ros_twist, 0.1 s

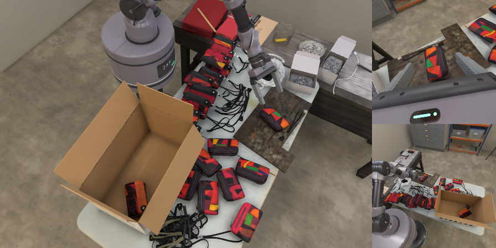R 670 69 141, 68 -29 -67, -34 -94 6, 106. Camera 749 -745 1127, -28 43 -86, 85 53 -1

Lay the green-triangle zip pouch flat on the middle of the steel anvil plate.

finished: true
